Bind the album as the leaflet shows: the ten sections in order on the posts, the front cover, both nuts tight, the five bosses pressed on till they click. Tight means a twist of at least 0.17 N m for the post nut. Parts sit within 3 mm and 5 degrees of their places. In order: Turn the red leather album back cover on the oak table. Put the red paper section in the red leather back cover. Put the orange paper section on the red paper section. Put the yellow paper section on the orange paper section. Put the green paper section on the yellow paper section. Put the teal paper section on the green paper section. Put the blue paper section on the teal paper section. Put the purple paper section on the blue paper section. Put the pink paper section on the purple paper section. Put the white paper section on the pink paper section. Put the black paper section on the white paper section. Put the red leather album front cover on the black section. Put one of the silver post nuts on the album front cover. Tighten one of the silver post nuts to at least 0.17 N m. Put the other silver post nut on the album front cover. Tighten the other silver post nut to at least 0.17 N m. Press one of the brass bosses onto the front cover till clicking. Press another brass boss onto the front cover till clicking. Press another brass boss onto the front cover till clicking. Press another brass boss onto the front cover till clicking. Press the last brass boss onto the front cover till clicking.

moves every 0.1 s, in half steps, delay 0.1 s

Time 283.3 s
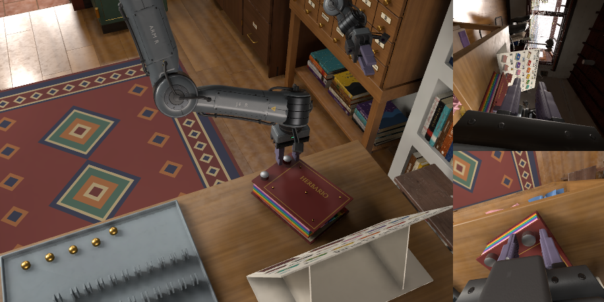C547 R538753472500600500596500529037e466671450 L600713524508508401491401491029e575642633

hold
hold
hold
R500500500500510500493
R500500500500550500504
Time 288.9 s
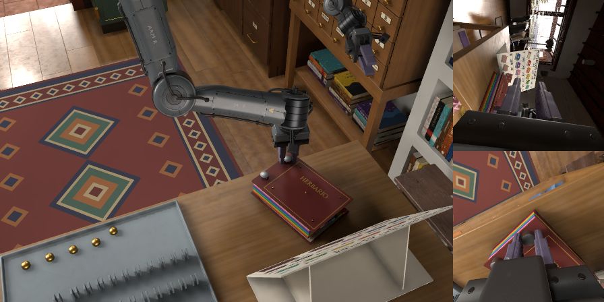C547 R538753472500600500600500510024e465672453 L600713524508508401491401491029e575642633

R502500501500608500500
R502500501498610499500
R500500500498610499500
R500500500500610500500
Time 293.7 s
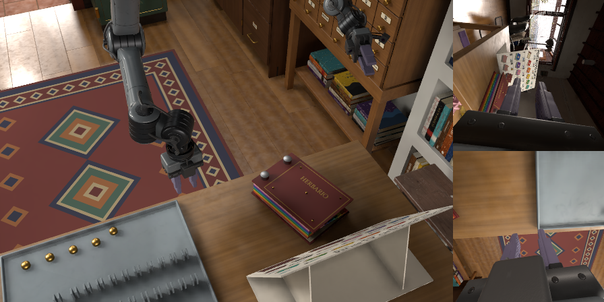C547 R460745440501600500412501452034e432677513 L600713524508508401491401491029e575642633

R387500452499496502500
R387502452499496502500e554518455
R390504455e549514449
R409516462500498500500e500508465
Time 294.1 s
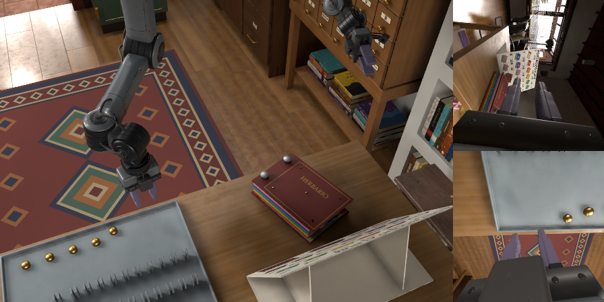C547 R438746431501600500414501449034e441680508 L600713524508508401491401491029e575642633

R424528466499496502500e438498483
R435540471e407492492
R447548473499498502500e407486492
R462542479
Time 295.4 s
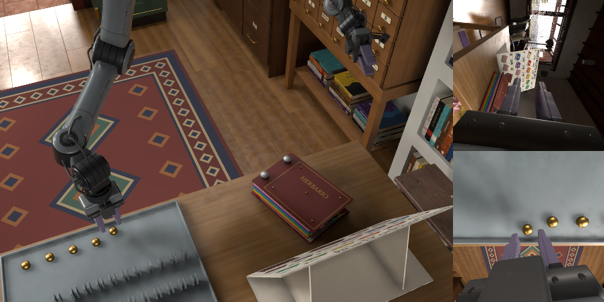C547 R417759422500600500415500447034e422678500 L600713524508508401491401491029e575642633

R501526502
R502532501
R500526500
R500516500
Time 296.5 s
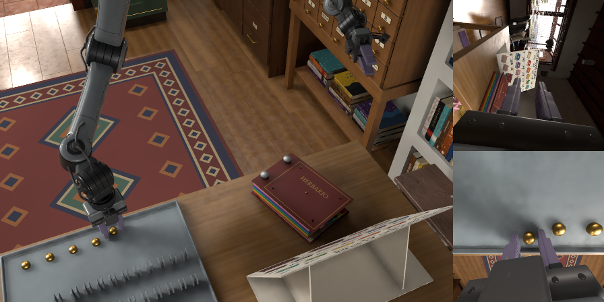C547 R417767423500600500415500447034e418677500 L600713524508508401491401491029e575642633

hold
hold
hold
hold
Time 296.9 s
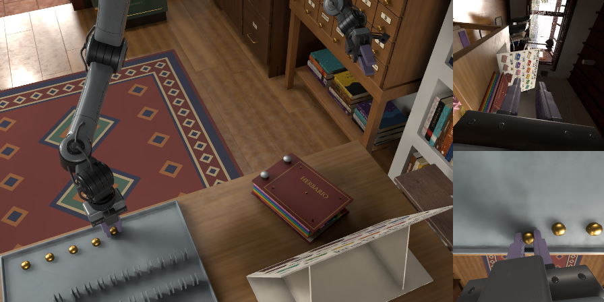C547 R417767423500600500415500447020e418677500 L600713524508508401491401491029e575642633

hold
R500498500
R502490501
R504476501500498500500
R512456501500496500500
R522438504500494500500
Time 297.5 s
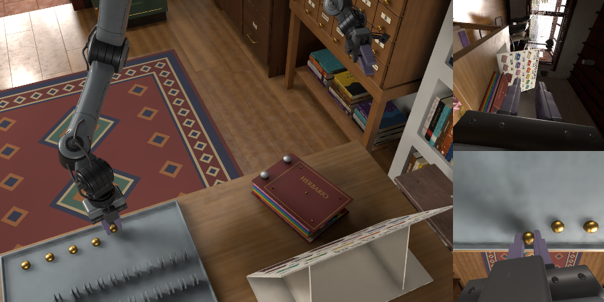C547 R418761423500600500416500446020e421677501 L600713524508508401491401491029e575642633

R533430507500490500500
R545432510502488501500e619522490
R564450516502482501500e630516497
R590470521502476501500e588504512
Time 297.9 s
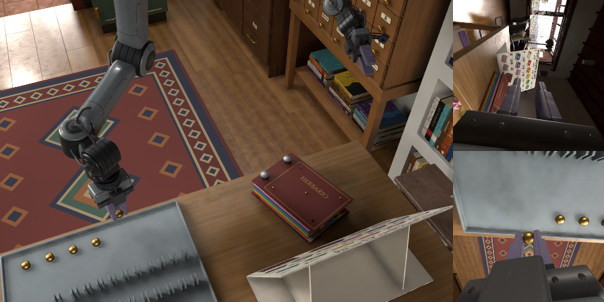C547 R426748425500600499420500440020e435680501 L600713524508508401491401491029e575642633

R603484525501470502500e522496527
R613496526500468500500e479492531
R617502527501468498500e462492531
R621502528501468498500e463492521
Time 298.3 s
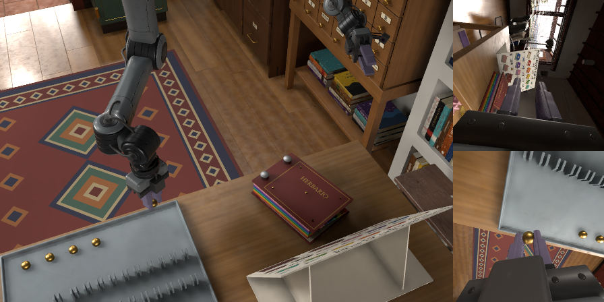C547 R452745431499600500438499422020e441680508 L600713524508508401491401491029e575642633

R622502530501466498500
R620502530501466498500
R619500527501466498500
R621500528501466498500
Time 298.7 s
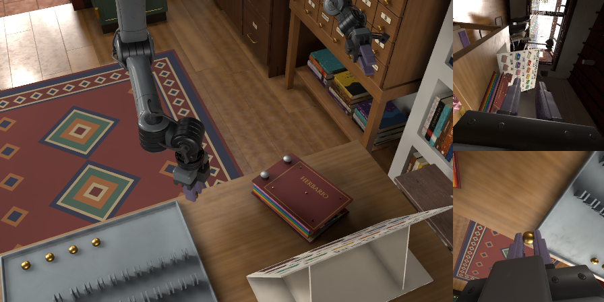C547 R476745436499600500457500410020e435679506 L600713524508508401491401491029e575642633

R621502528501468498500
R619500527500468500500
R615500526500468500500
R611502525501468498500
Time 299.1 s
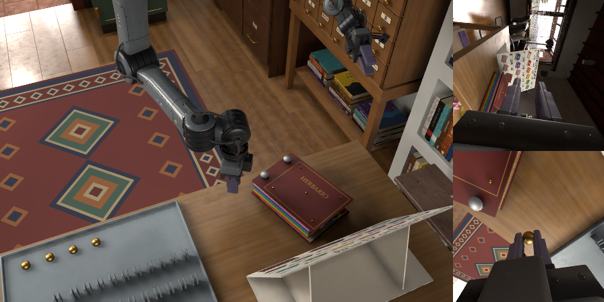C547 R502745442499600500481500402020e437682495 L600713524508508401491401491029e575642633

R596504521501472498500
R580506518500478500500
R558506514500484500500
R537504508501490498500
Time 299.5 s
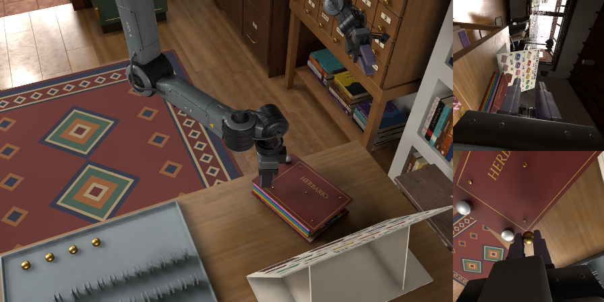C547 R523747447499600499501499400020e448682482 L600713524508508401491401491029e575642633

R517502505
hold
hold
hold
R500502500
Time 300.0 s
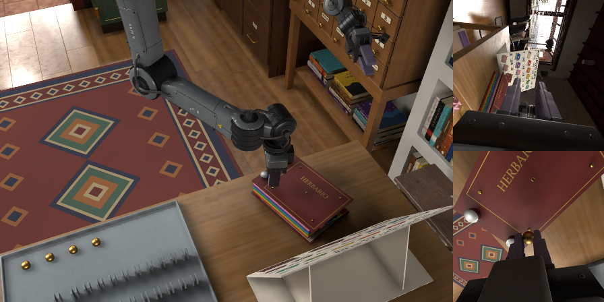C547 R525747448500600500503500400020e450682481 L600713524508508401491401491029e575642633

R501506498
R501510498
R501510498
R502510499
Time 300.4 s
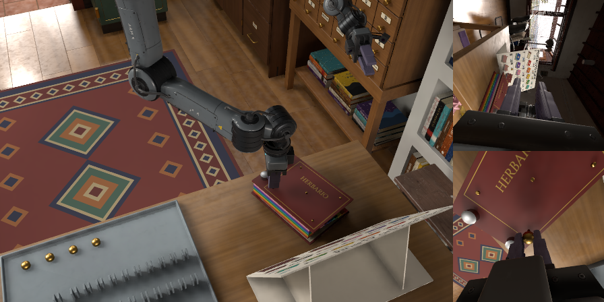C547 R525749447500600500503500400020e449682479 L600713524508508401491401491029e575642633

R502512501
R500512500
R498510499
R500510500
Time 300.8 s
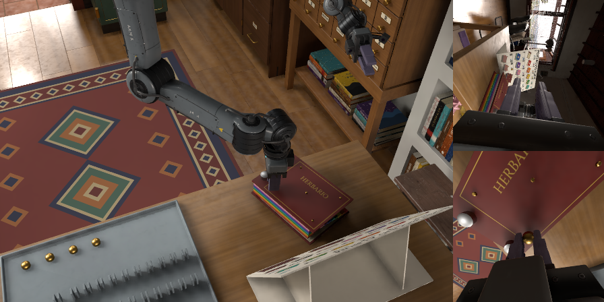C547 R525751447500600500503500400020e448681476 L600713524508508401491401491029e575642633

R500510500
R501510498
R500510500
R500510500
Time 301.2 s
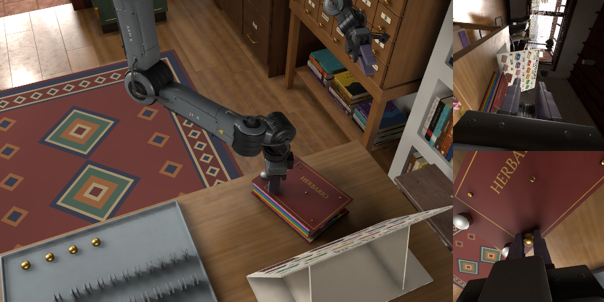C547 R526753447500600500503500400020e447681474 L600713524508508401491401491029e575642633

R500510500
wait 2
R500506500500500500515
R500502500500500500514
hold
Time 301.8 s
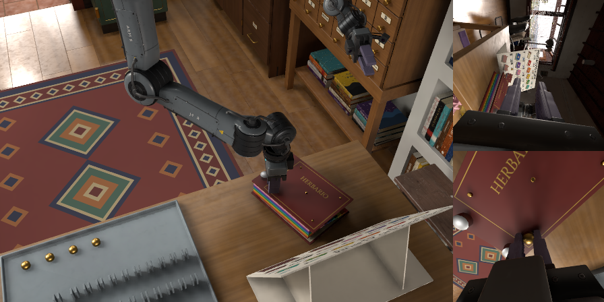C547 R526753447500600500503500400020e448681474 L600713524508508401491401491029e575643633

hold
hold
R500498500
R498490501
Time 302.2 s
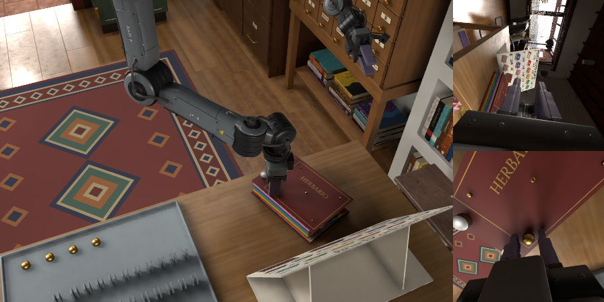C547 R526754447500600500503500400034e447681474 L600713524508508401491401491029e575642633

R492480500
R477470494
R454468487
R429474480
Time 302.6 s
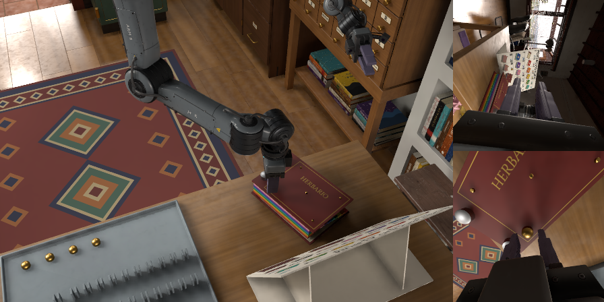C547 R523749447500600500503500400034e447682479 L600713524508508401491401491029e575642633

R408484474
R394492470
R388498469
R386500468e473494553
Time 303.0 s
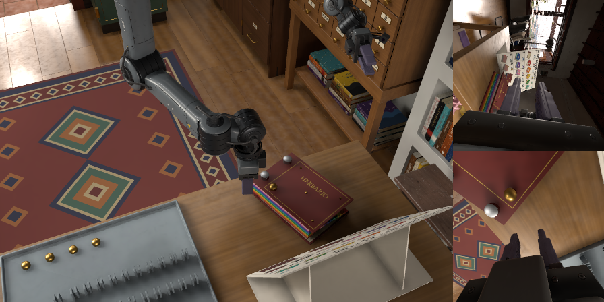C547 R504745441501600500503500400034e441682491 L600713524508508401491401491029e575642633

R386500468e482492551
R386502468e492492543
R387500466e503494534
R386500468e515494527
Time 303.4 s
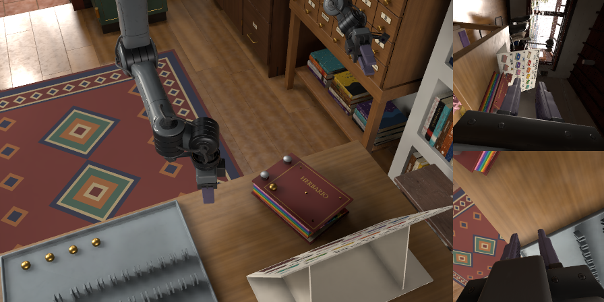C547 R476745433501600500503500400034e438681504 L600713524508508401491401491029e575642633

R389498467e527496516
R389498467e533500501
R387500466e533502484
R385500466e529506471
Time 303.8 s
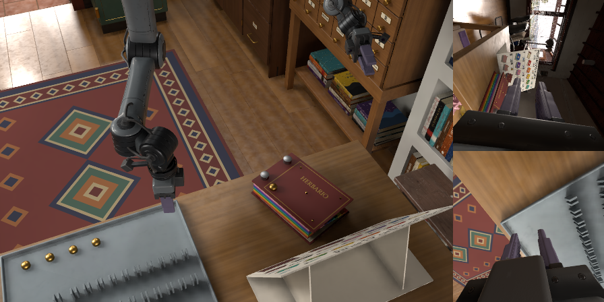C547 R454745427501600500503500400034e443680506 L600713524508508401491401491029e575642633

R387498464e522506458
R391500465e505506452
R397506467e479504450
R413520471e443502465
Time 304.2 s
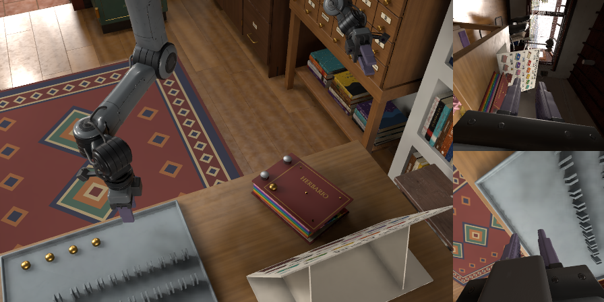C547 R426746420501600500504500400034e447682495 L600713524508508401491401491029e575642633

R432532477e419496486
R444544484
R456548488
R467538491500500500500
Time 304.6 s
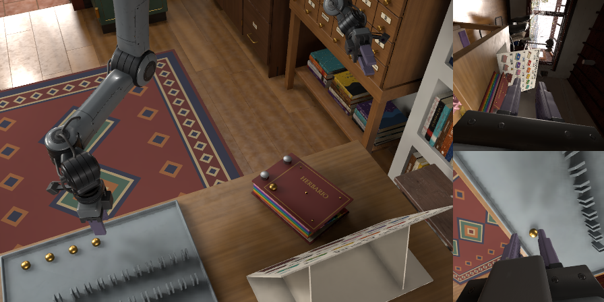C547 R413753416500600500503500400034e433681493 L600713524508508401491401491029e575642633

R479526492
R491514495
hold
R500500500
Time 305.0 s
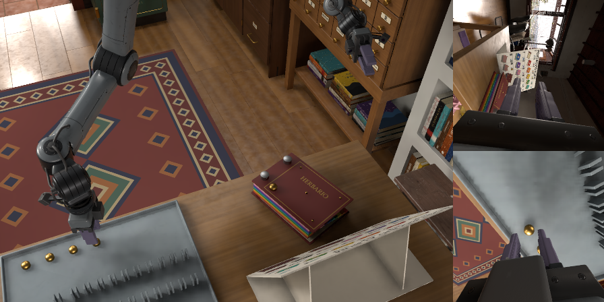C547 R407759414500600500503500400034e425680492 L600713524508508401491401491029e575642633

hold
hold
R500508500
R500518500
R500526500
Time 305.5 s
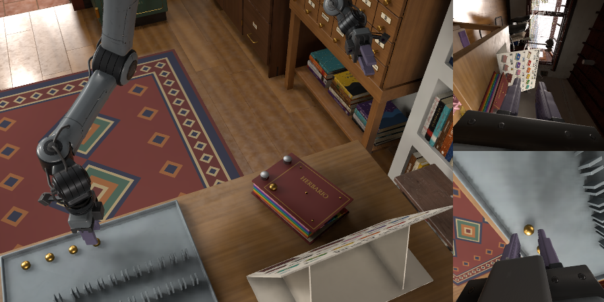C547 R407760414500600500503500400034e424679492 L600713524508508401491401491029e575642633

R500530500
R500526500
R500518500
hold
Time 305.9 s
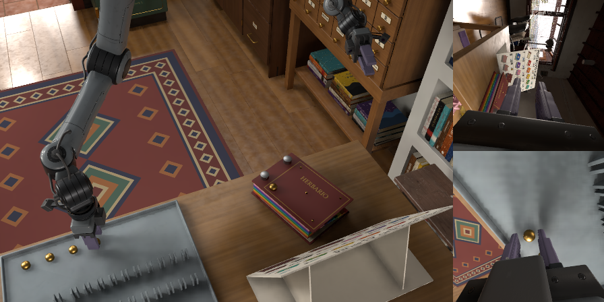C547 R407766414500600500503500400034e420678491 L600713524508508401491401491029e575642633

R500502500
hold
hold
R500500500500500500466
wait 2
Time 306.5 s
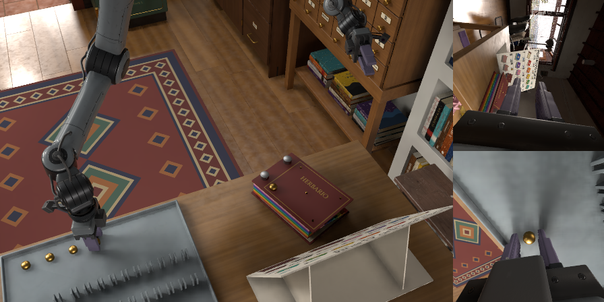C547 R407767414500600500503500400031e420678491 L600713524508508401491401491029e575642633

hold
hold
hold
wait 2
R502494501
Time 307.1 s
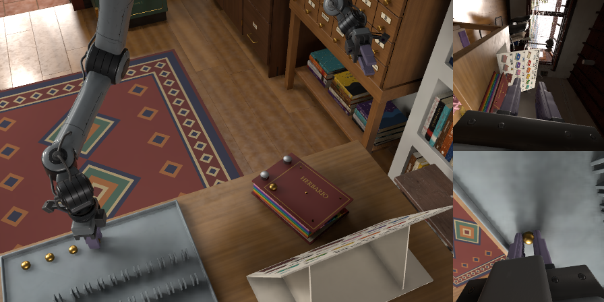C547 R407767414500600500503500400020e420678491 L600713524508508401491401491029e575642633

R502484501
R510468503500494500500
R521448506500488500500
R532438511500482500500e554512507
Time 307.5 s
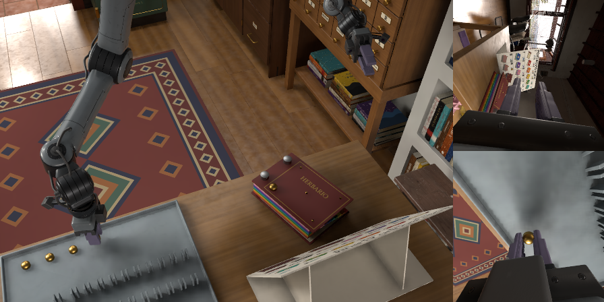C547 R409759415500600499508499400020e423679493 L600713524508508401491401491029e575642633

R541434516502476501500e582516498
R557442520502468501500e604514498
R572456526502460501500e609508510
R588474535502450501500e581500535
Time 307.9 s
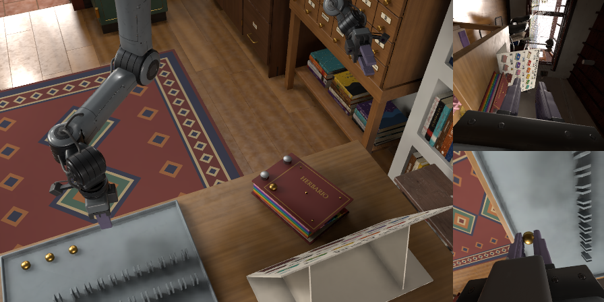C547 R419748418500600499527499404020e438682494 L600713524508508401491401491029e575642633

R603488539502440501500e532494555
R611498540500434500500e490492551
R613502540501434498500e465492542
R613502542501434498500e459492536
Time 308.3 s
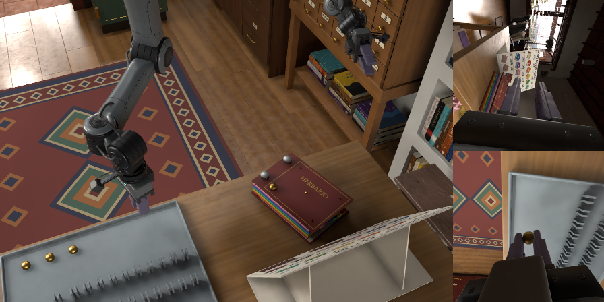C547 R442745427499600499567500426020e446681503 L600713524508508401491401491029e575642633

R617502543501434498500e456490529
R617502543501434498500e456494510
R619502544501434498500e461498485
R615502543501434498500e472504465
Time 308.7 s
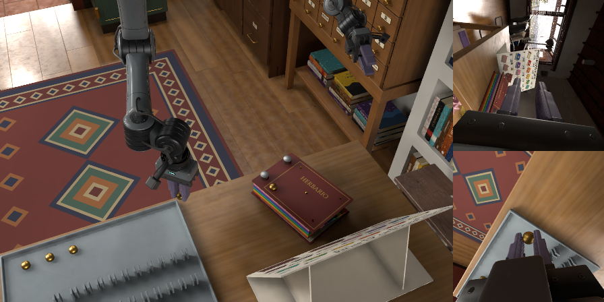C547 R467745436500600499594500467020e436679509 L600713524508508401491401491029e575642633

R615502543502434499500e490506462
R617502543502434501500e507508458
R619502544500434500500
R613500542501434498500
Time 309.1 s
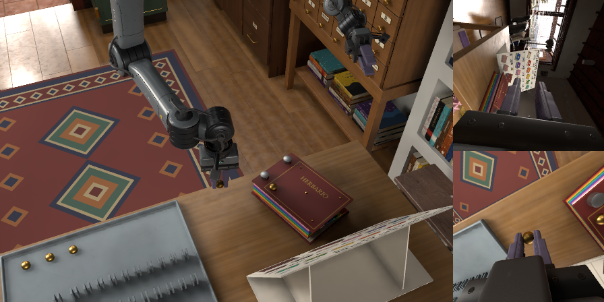C547 R493745445499600500599501516020e433680501 L600713524508508401491401491029e575642633

R611500540502434499500
R615500541500434500500e560506450
R615500543500434500500e563502447
R607502540501438498500
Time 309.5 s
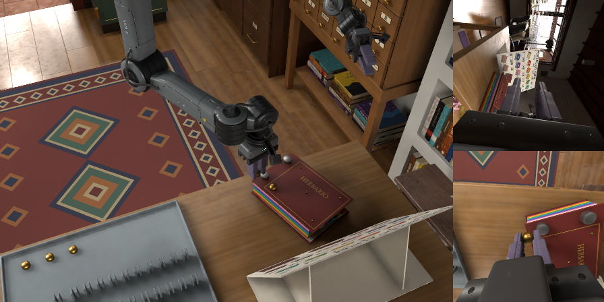C547 R518745455499600500578501562020e443682489 L600713524508508401491401491029e575642633

R600502536501442498500
R589504531502450501500
R579504530502456501500
R560504523501466498500
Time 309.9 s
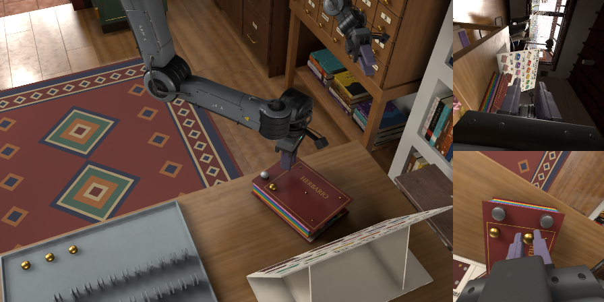C547 R539746462499600500546500589020e459680477 L600713524508508401491401491029e575642633

R540504513501476498500
R523504508500486500500
hold
R502500501
